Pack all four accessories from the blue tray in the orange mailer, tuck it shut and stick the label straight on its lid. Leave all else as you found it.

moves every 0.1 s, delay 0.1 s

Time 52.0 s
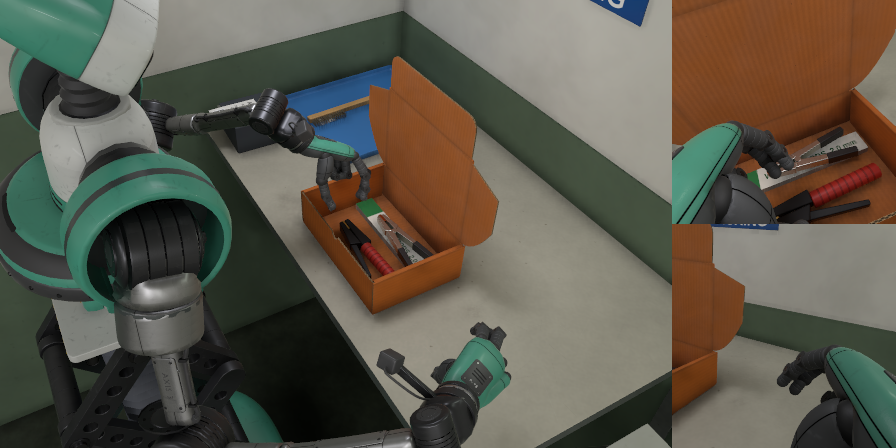C542 R542702400498574567576458549066t515506624i524587626m506588625r490540566l478539560e448704363 L501703491519592465412500453047t515485625i524422625m506422625r490459564l479461558e402693536

Lr500501501
hold
Lt500501500i500498500
Lt500507501i498491501m499509497
Lt500517501i495482501m499526480
Lt500523499i494478499m500532460
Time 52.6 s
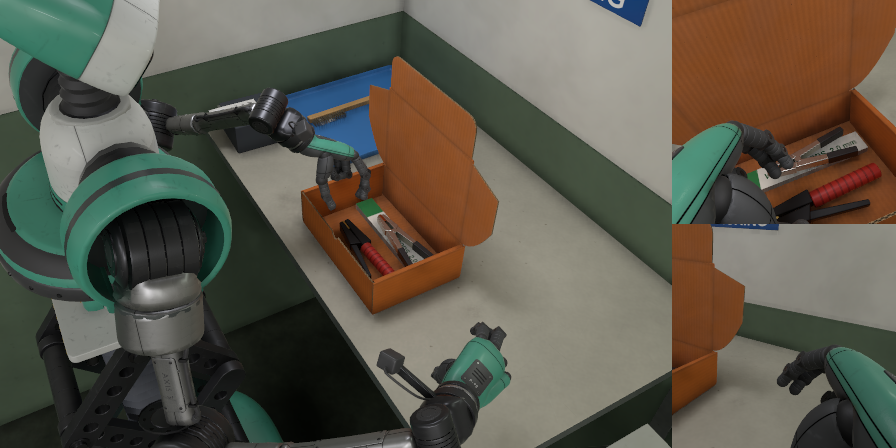C542 R542702400498574567576458549066t515506624i524587626m506588625r490540566l478539560e448704363 L501703491519592465412500453048t515485625i524421626m506423625r490460566l479461559e402693536

Lt500521497i494482497m501521460
Li496490497m501509474
Lm501501488
Lm500501494
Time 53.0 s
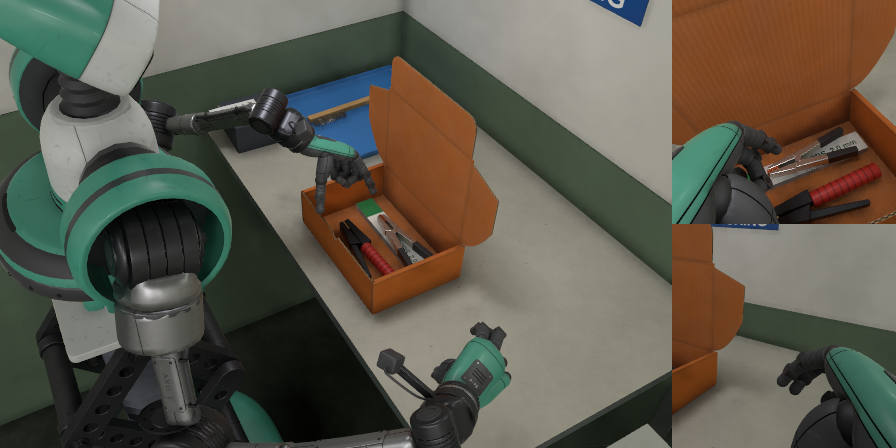C542 R542702400498574567576458549066t515506624i524587626m506588625r490540566l478539560e448704363 L501703491519592465412500453070t515510623i516396624m506456581r490460566l479461559e402693536

Lm500500496
L500500502500499500500t500491502i499510502
L500501509500497500500t500485502i499516502e497497505
L499502519500493499500t500484501i500517501
